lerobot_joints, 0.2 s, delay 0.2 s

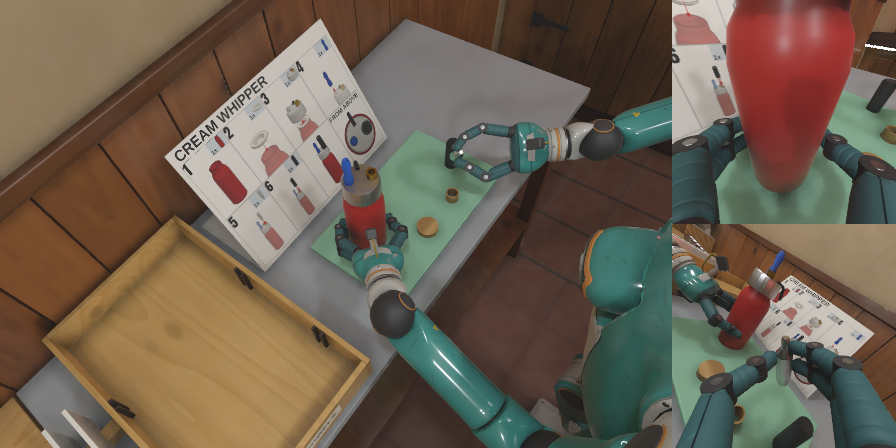R joints 17 60 -35 127 -34 -17 135, 464 -141 152, 80 60 -8, 51 -59 62, 12, tips 0 -15 145, 12 13 146, -12 15 147. L joints 21 -3 -1 103 -141 52 -132, 551 38 66, 72 -61 -33, -65 -76 0, 69, tips 0 43 145, 12 -43 146, -12 -44 146. Torso joints 467. Base. Camera 187 417 892, 42 -35 -84, -77 -63 -12
{"right_j1.pos": 16.9, "right_j2.pos": 59.8, "right_j3.pos": -35.2, "right_j4.pos": 126.9, "right_j5.pos": -34.5, "right_j6.pos": -16.9, "right_j7.pos": 134.9, "right_grip.pos": 9, "right_thumb_x.pos": 0.0, "right_thumb_y.pos": -15.0, "right_thumb_z.pos": 144.9, "right_index_x.pos": 11.5, "right_index_y.pos": 12.8, "right_index_z.pos": 146.1, "right_middle_x.pos": -11.5, "right_middle_y.pos": 14.7, "right_middle_z.pos": 146.6, "left_j1.pos": 20.8, "left_j2.pos": -3.4, "left_j3.pos": -0.8, "left_j4.pos": 102.8, "left_j5.pos": -141.1, "left_j6.pos": 52.3, "left_j7.pos": -132.1, "left_grip.pos": 55, "left_thumb_x.pos": 0.0, "left_thumb_y.pos": 42.6, "left_thumb_z.pos": 145.2, "left_index_x.pos": 11.5, "left_index_y.pos": -42.8, "left_index_z.pos": 146.4, "left_middle_x.pos": -11.5, "left_middle_y.pos": -43.8, "left_middle_z.pos": 146.2, "t1.pos": 467.0, "forward.pos": 0.0, "left.pos": 0.0, "turn_left.pos": 0.0}

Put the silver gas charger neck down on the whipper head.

{"right_j1.pos": 26.0, "right_j2.pos": 70.6, "right_j3.pos": -41.1, "right_j4.pos": 132.1, "right_j5.pos": -47.1, "right_j6.pos": -22.3, "right_j7.pos": 113.0, "right_grip.pos": 0, "right_thumb_x.pos": 0.0, "right_thumb_y.pos": -7.4, "right_thumb_z.pos": 141.9, "right_index_x.pos": 11.5, "right_index_y.pos": 6.9, "right_index_z.pos": 144.0, "right_middle_x.pos": -11.5, "right_middle_y.pos": 8.1, "right_middle_z.pos": 144.5, "left_j1.pos": 20.9, "left_j2.pos": -3.4, "left_j3.pos": -0.7, "left_j4.pos": 102.9, "left_j5.pos": -141.2, "left_j6.pos": 52.4, "left_j7.pos": -132.0, "left_grip.pos": 43, "left_thumb_x.pos": 0.0, "left_thumb_y.pos": 11.1, "left_thumb_z.pos": 137.6, "left_index_x.pos": 11.5, "left_index_y.pos": -17.1, "left_index_z.pos": 141.7, "left_middle_x.pos": -11.5, "left_middle_y.pos": -17.9, "left_middle_z.pos": 141.5, "t1.pos": 466.8, "forward.pos": 0.0, "left.pos": -0.1, "turn_left.pos": 0.0}
